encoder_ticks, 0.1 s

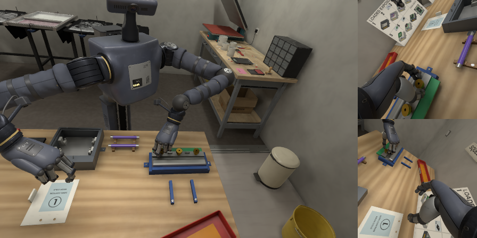R joints 122 115 -99 118 107 -82 -31, 327 -463 201, 0 0 -100, 80 60 1, 62, tips 15 8 125, 24 86 125, 6 86 125, -10 40 66, -22 39 60. L joints 85 19 -98 116 63 -50 31, 378 -95 70, -1 1 -100, -27 96 1, 34, tips 15 -22 124, 24 -71 125, 7 -72 125, -10 -40 66, -22 -39 59. Torso joints 698. Base. Camera 733 -495 670, -46 64 -61, 74 66 13
3436,3360,921,3385,3271,1112,1690,62,15,8,125,24,86,125,6,86,125,-10,40,66,-22,39,60,3011,2269,929,3369,2767,1474,2400,34,15,-22,124,24,-71,125,7,-72,125,-10,-40,66,-22,-39,59,698,0,0,2048

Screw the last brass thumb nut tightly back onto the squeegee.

3435,3362,917,3384,3269,1115,1687,63,15,8,125,24,86,125,6,86,125,-10,40,65,-21,39,60,2964,2232,955,3417,2574,1285,2752,35,16,-23,124,24,-71,125,7,-72,125,-10,-40,66,-21,-39,59,699,0,0,2048
